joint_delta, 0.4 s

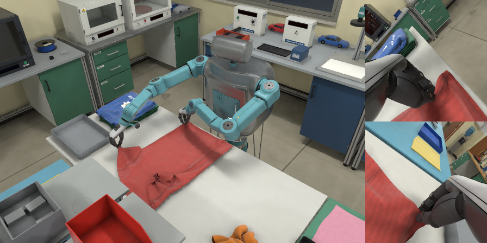R joints 82 29 -69 52 44 -59 43, 732 -311 69, 4 -2 -100, 96 -27 4, 0, tips 15 40 125, 20 52 126, 5 49 126. L joints 75 -5 -91 101 54 -58 17, 293 -201 42, 0 -4 -100, 0 100 -4, 0, tips 13 -39 124, 22 -49 125, 4 -50 125. Torso joints 249. Base. Camera 1373 894 1204, -56 -57 -60, -70 72 -4

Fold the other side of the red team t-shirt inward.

R530492508569493443510500t505532484i499479490m500489494 L505543520561498500510501t506470486i497519490m501510495 B500500500
